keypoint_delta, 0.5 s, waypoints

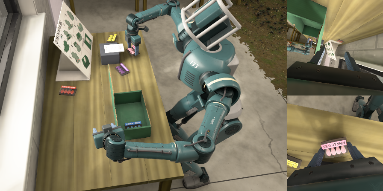R -33 1070 1402, 1 100 1, 54 1 -84, 73. L -132 922 683, -31 53 79, -93 0 -36, 63. Base. Camera 1111, 2 73 69, 100 -3 0

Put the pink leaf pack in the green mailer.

R505488485503500497498500504 L501500499 B500500500
